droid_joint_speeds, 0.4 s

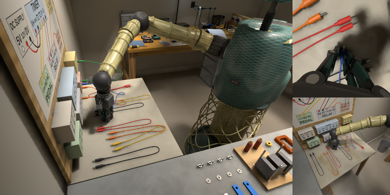R joints 114 45 48 85 -70 -69 8, 847 -377 19, 1 0 -100, 37 -93 1, 22. Torso joints 573. Base. Camera 1171 255 676, -56 -57 -61, -73 69 3

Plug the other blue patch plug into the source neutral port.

[0.03, 0.05, -0.03, 0.07, -0.02, 0.02, 0.02, 0.80, 0.000, 0.000, 0.000, 0.000]
